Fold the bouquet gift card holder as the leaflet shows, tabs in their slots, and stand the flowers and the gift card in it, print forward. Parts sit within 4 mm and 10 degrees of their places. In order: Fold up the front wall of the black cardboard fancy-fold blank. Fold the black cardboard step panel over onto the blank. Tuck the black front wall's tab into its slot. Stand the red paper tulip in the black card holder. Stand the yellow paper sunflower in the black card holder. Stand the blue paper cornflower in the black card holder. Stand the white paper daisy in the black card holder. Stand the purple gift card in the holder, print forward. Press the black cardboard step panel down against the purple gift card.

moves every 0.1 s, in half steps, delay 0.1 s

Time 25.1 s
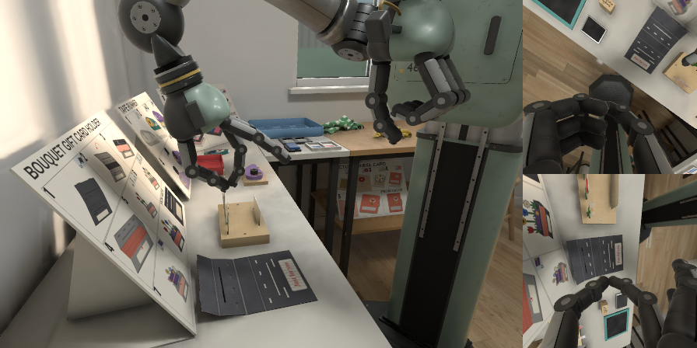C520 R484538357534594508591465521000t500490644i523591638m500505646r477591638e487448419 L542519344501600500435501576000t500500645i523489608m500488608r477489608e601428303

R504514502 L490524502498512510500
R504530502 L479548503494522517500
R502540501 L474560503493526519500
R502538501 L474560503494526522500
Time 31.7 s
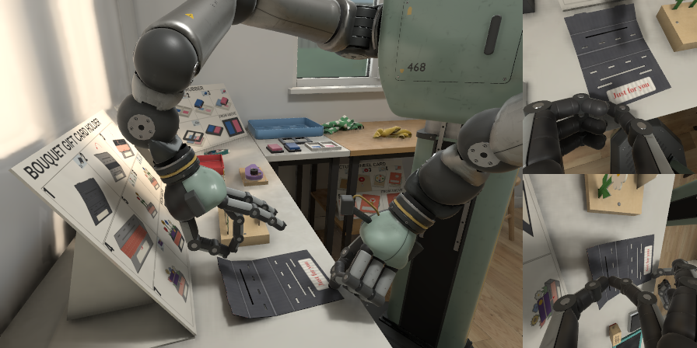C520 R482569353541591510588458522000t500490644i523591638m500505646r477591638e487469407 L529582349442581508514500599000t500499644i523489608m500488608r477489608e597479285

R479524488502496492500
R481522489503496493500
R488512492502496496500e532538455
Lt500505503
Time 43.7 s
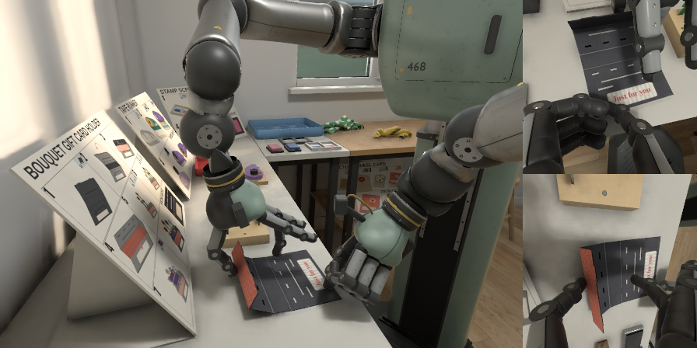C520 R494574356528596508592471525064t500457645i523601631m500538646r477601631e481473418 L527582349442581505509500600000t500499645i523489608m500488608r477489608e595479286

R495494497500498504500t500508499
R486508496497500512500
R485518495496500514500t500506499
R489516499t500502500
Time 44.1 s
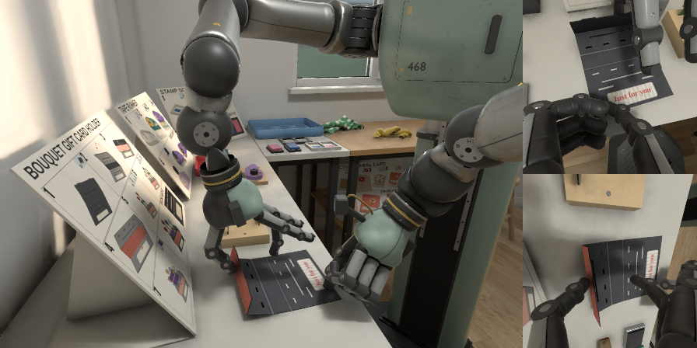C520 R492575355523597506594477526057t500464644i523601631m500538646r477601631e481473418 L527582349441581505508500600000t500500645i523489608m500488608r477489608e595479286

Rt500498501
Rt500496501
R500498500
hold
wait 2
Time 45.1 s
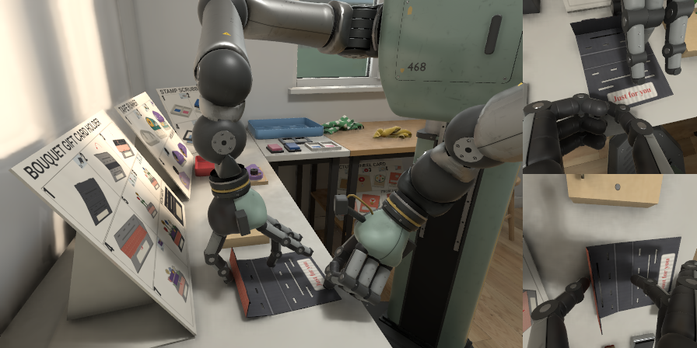C520 R492579355511599503596489525060t500461645i523601631m500538646r477601631e481473419 L527582349441581505509500600000t500500645i523489608m500488608r477489608e595479286

R510506502
R507496503501500498500
R505486503503500488500
R504480500505500480500
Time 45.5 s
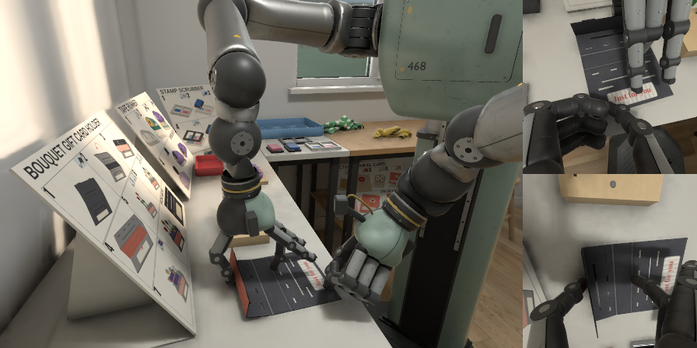C520 R493579356511599503596489526063t500458645i523601631m500538646r477601631e481473419 L527582349441581505509500600000t500500645i523489608m500488608r477489608e595479286

R504478502507500477500t500503499
R505478503507500477500t500504499
R506480501507500477500
R508482502506500478500t500506500
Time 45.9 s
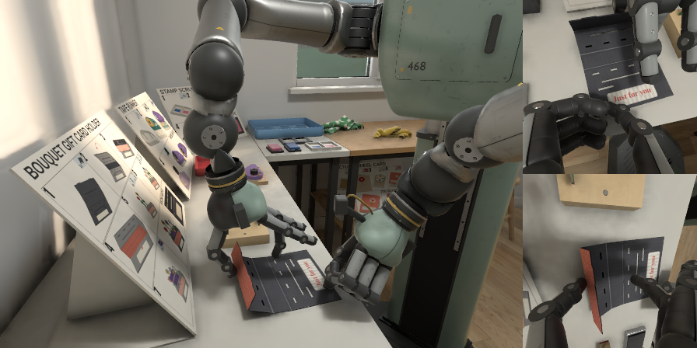C520 R494574356528596507593471524064t500457645i523601631m500538646r477601631e481473418 L527582349441581505509500600000t500500645i523489608m500488608r477489608e595479286

R510484502506500483500
R512488503505500485500t500507500
R510494502t500508500
hold
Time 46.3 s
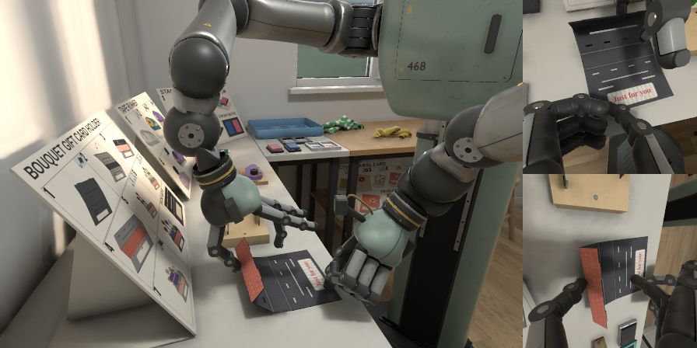C520 R495571356537592509590462523063t500458645i523601631m500538646r477601631e482473417 L527582349442581505509500600000t500499645i523489608m500488608r477489608e595479286

Rt500508500
hold
Lt500503502
hold
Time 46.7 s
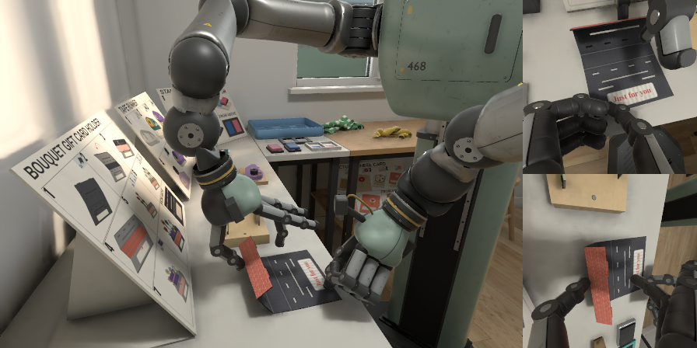C520 R495571356537592509589462523058t500463645i523601631m500538646r477601631e482473417 L527582349441581505509500600000t500500645i523489608m500488608r477489608e595479286

hold
Rt500501499
hold
Rt500500499
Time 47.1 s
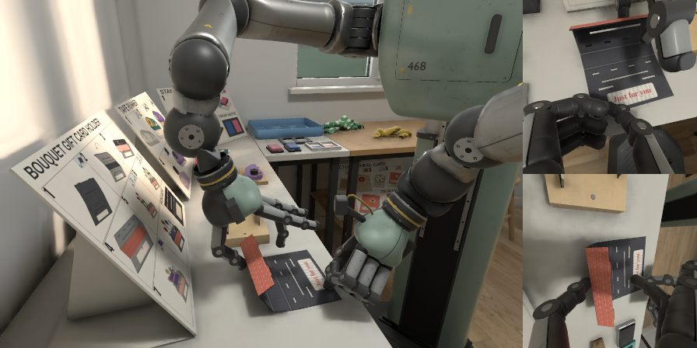C520 R496572356537592510589461523057t500464645i523601631m500538646r477601631e482473417 L527582349441581505508500600000t500500645i523489608m500488608r477489608e595479286

Rt500499500
Rt500499500
Rt500499500
Rt500499500
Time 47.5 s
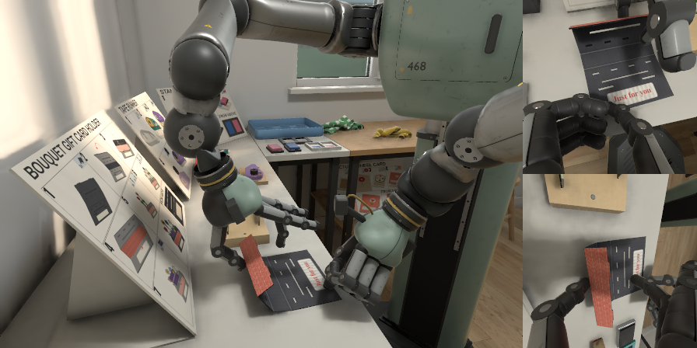C520 R496572356537592510589461523059t500462644i523601631m500538646r477601631e482474417 L527582349441581505508500600000t500500645i523489608m500488608r477489608e595479286

Rt500499500
hold
Rt500499501
hold
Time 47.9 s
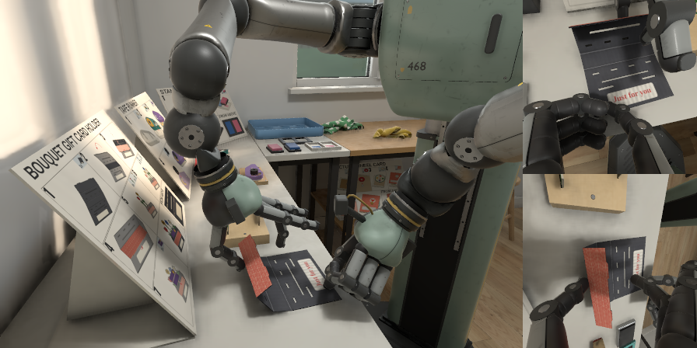C520 R496572356537592510589461523061t500460645i523601631m500538646r477601631e482474417 L527582349441581505509500600000t500500645i523489608m500488608r477489608e595479286

hold
hold
hold
R509508504500500504500t500502500
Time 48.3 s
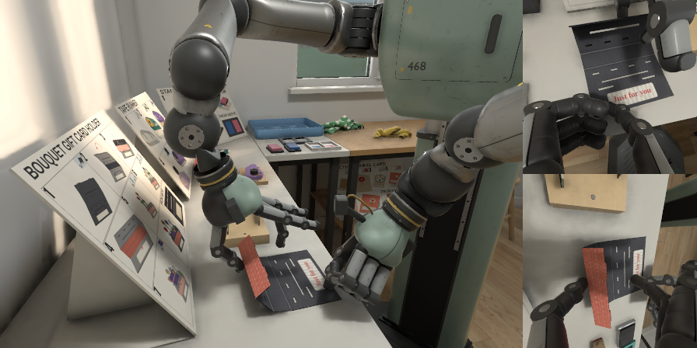C520 R496572356537592510589461523062t500459645i523601631m500538646r477601631e482473417 L527582349441581505509500600000t500500645i523489608m500488608r477489608e595479286

R517512506498502510500
R527502508496502518500
R533484509493500523500 Lt500504502
R538480509493500523500t500503499
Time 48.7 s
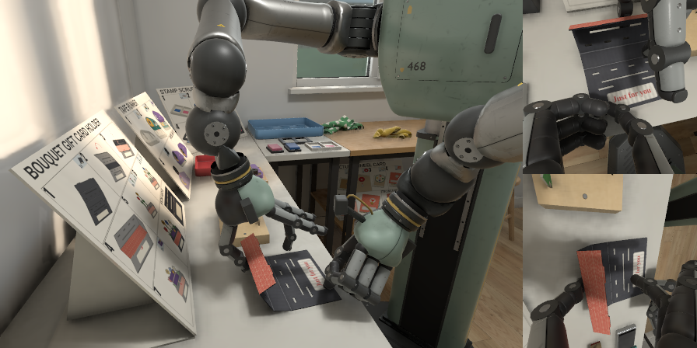C520 R500572358526596507593473524062t500459645i523601631m500538646r477601631e480472421 L527582349442581505509500600000t500500644i523489608m500488608r477489608e595479286

R540484510493500523500
R535492510495500520500
R529498509497500516500
R518500504498500508500
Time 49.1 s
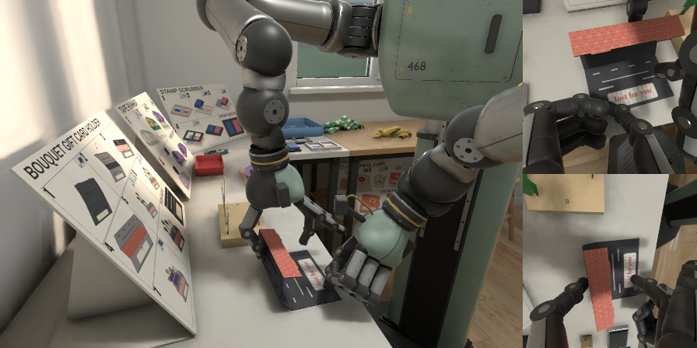C520 R507570360510599503596489524061t500460645i523601631m500538646r477601631e480469422 L527582349441581505508500600000t500500644i523489608m500488608r477489608e595479286

R506500501499500502500t500502500 Lt500503503
hold
hold
hold
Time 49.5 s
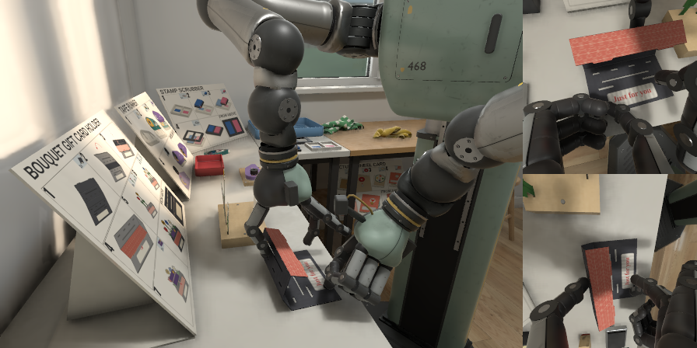C520 R508570360509600502597490524060t500461645i523601631m500538646r477601631e480469422 L527582349441581505508500600000t500499645i523489608m500488608r477489608e595479286

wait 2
R519506507497500512500e505496489
R535512510493500523500e511492476
R540514510493500525500t500501501
R532516508495500520500
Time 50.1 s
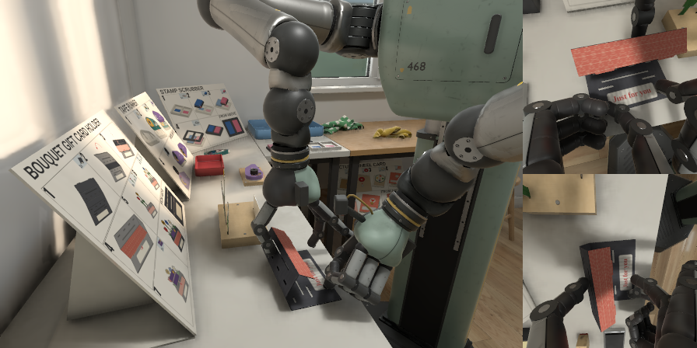C520 R512572361498600499597502524060t500461645i523601631m500538646r477601631e482468418 L527582349441581505508500600000t500499645i523489608m500488608r477489608e595479286

R522518506497500516500 Lt500504502
R514514504497500512500
R507508503
R502504501499498502500
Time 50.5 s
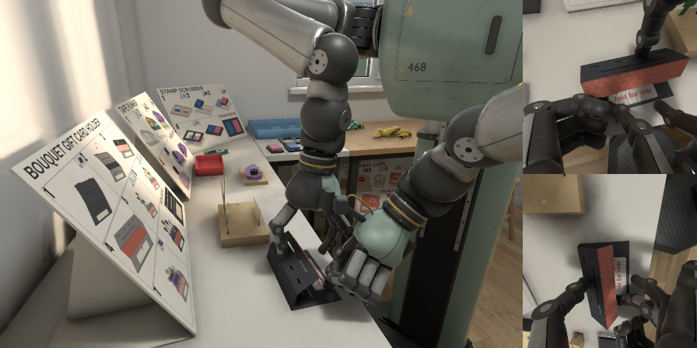C520 R516575362487599496596513524059t500461645i523601631m500538646r477601631e484469413 L527582349441581505509500600000t500500645i523489608m500488608r477489608e595479286

hold
Rt500499500
hold
hold
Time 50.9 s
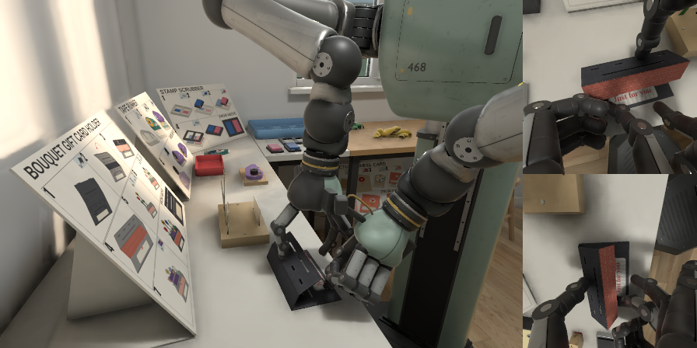C520 R516575362487599496596514525059t500461645i523601631m500538646r477601631e484469413 L527582349441581505508500600000t500500645i523489608m500488608r477489608e595479286

Rt500499500
hold
hold
hold
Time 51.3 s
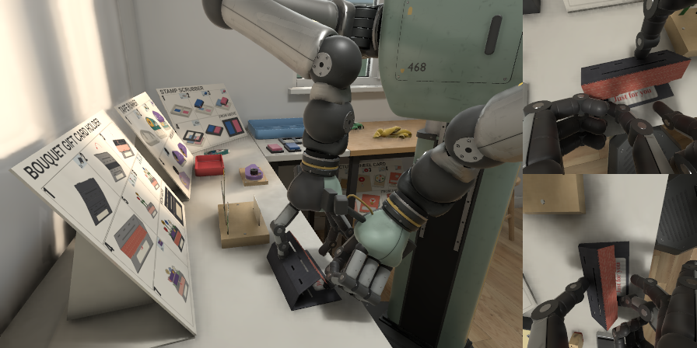C520 R516575362487599496596514525060t500461645i523601631m500538646r477601631e484469413 L527582349441581505508500600000t500500645i523489608m500488608r477489608e595479286

hold
R501498503500502500500i500502498m500497501r500502498
R501496503t500504499i500501499m500494500r500501499
R502496501t500506499i500499500m500491499r500499500
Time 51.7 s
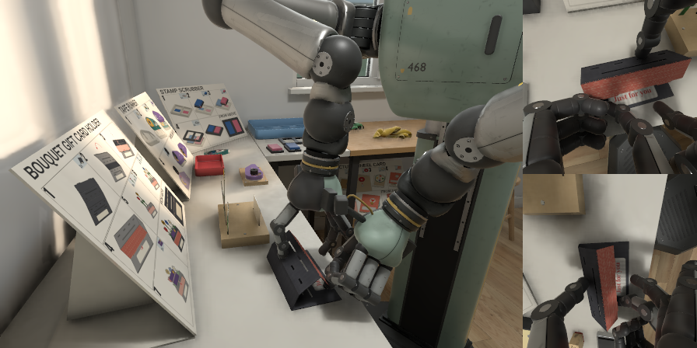C520 R516575362487599496596514524058t500460645i523601631m500536647r477601631e484469413 L527582349441581505508500600000t500500645i523489608m500488608r477489608e595479286

R500496500501500503500t500507499i500499501m500492499r500499501
R500494500t500508499m500493499
R498494499t500507499i500501499m500494499r500501499
R497496501t500507499m500495499
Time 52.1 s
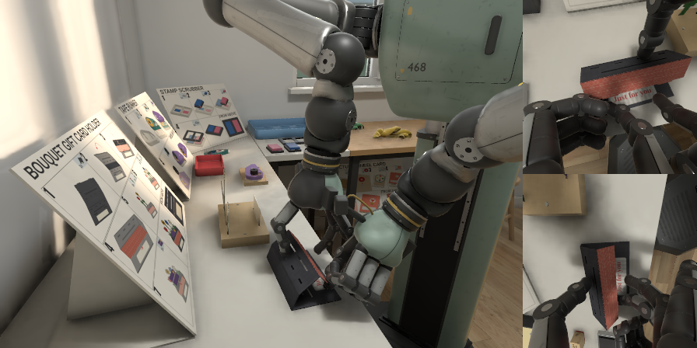C520 R516574362485599497596515524043t500467644i523599633m500527645r477599633e484468412 L527582349441581505508500600000t500500645i523489608m500488608r477489608e595479286

R497496501499500502500t500506500m500495500
R498496499t500506500i500498501m500496500r500498501
R498496499t500506500i500497502m500496500r500497502
R498494499t500506500i500497502m500496500r500497502
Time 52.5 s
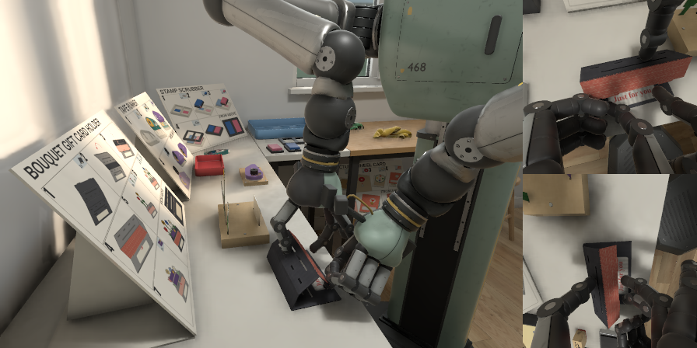C520 R515573362485599496596516524033t500472644i523597634m500522645r477597634e484468412 L527582349441581505508500600000t500500645i523489608m500488608r477489608e595479286

R497494501499500502500m500496500
R497496501t500505500i500499501m500496500r500499501
R497496501t500505499m500496499
R496496498t500505499m500496499
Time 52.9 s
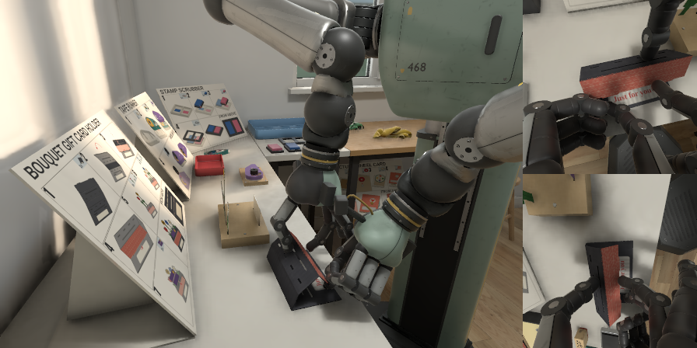C520 R514572361484599496596517524024t500477644i523596635m500518645r477596635e484467413 L527582349441581505508500600000t500500645i523489608m500488608r477489608e595479286

Rt500505499m500496499
Rm500497500 Lt500503503
Rt500504500i500501500r500501500
R499500502m500498500
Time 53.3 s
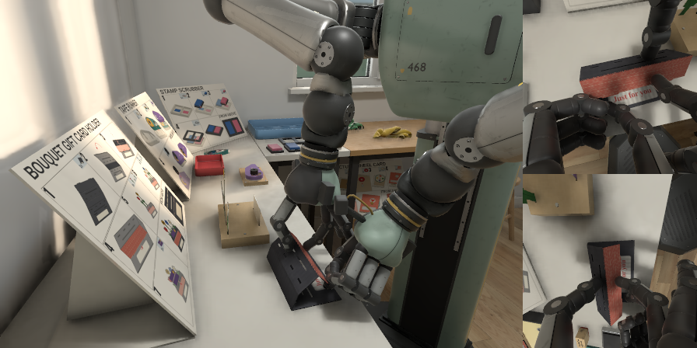C520 R514572361484599496596517524016t500480644i523596635m500514644r477596635e484467413 L527582349441581505508500600000t500499645i523489608m500488608r477489608e595479286

Rt500504500m500498500
Ri500501499m500497500r500501499
Rt500503500
Rt500504499m500497499
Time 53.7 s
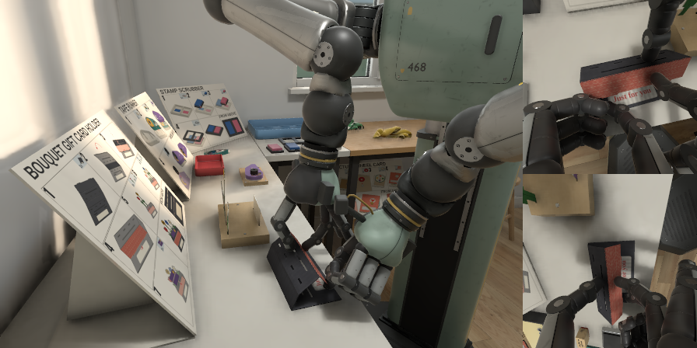C520 R514572361484599496596517524013t500483644i523597634m500513645r477597634e484467413 L527582349441581505509500600000t500499645i523489608m500488608r477489608e595479286

Ri500499500m500497499r500499500 Lt500504502
Rt500504499i500498501m500496499r500498501
hold
Ri500499501r500499501 Lt500504502
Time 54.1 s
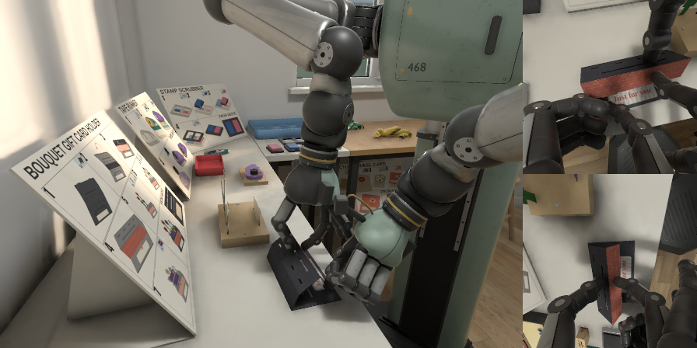C520 R514572361484599496596517524009t500485644i523595635m500511644r477595635e484467413 L527582349441581505509500600000t500499645i523489608m500488608r477489608e595479286

hold
Ri500498501r500498501
Rt500503499i500498502r500498502
R498502499499500502500i500497502m500497499r500497502
R498504499i500497502r500497502
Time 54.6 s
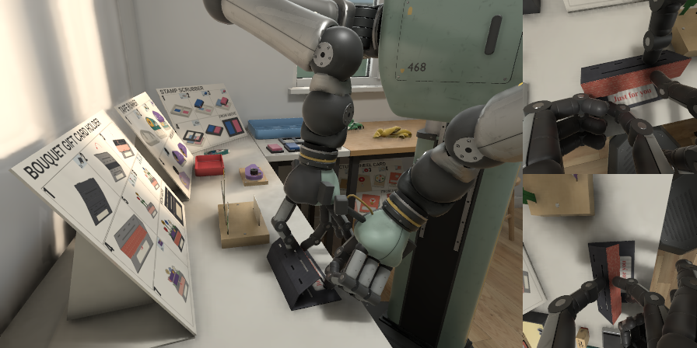C520 R514572361484599496596517524008t500485644i523594636m500511644r477594636e484467413 L527582349441581505508500600000t500500645i523489608m500488608r477489608e595479286

R496508498499500502500t500502500
R496508500498500504500i500497502r500497502
R496510500i500497502m500496499r500497502
R494510499501500503500i500496502m500495498r500496502
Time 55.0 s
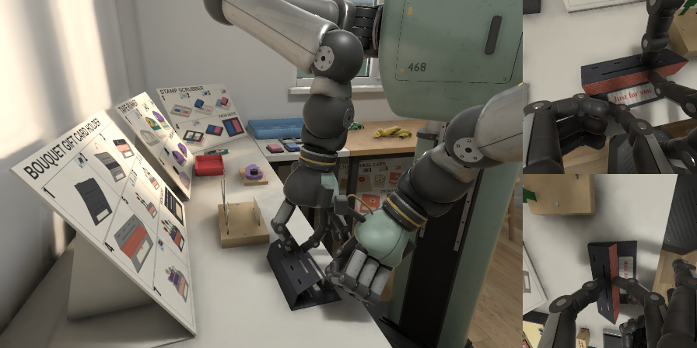C520 R513573361481598495595519524007t500487643i523590638m500512645r477590638e485468412 L527582349441581505508500600000t500500645i523489608m500488608r477489608e595479286

R494510499501500503500t500501500i500496502m500495498r500496502
R496510500t500499501i500497502m500496499r500497502
Ri500499501m500496499r500499501
R497506501t500498501i500501500m500496499r500501500
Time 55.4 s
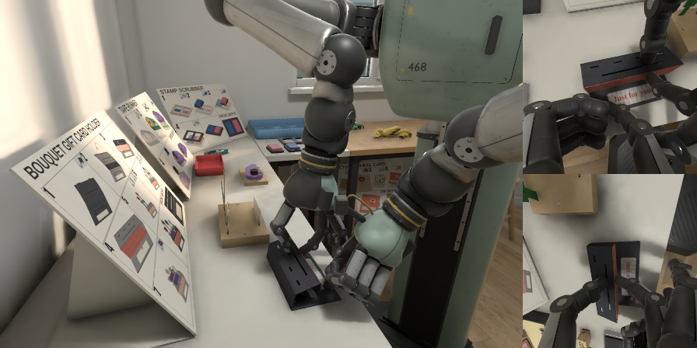C520 R512574361480598495595521524009t500488643i523586641m500514646r477586641e485468411 L527582349441581505508500600000t500500645i523489608m500488608r477489608e595479286

Ri500503498m500497499r500503499
Rt500497501i500504497m500498499r500504497
Ri500505496m500499499r500505497
Ri500506496r500505496
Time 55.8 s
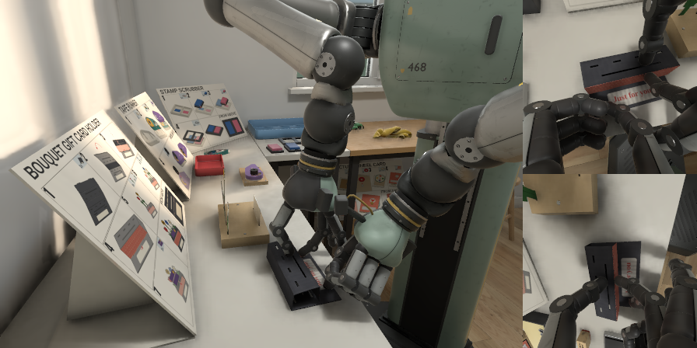C520 R512574361480598495595521524009t500487643i523589639m500514646r477589639e485468411 L527582349441581505508500600000t500500645i523489608m500488608r477489608e595479286

Rt500499501i500505497m500498499r500505497
Rt500501501i500502499m500495499r500501499
Rt500502500i500496503m500493498r500497502
Ri500494504r500497502
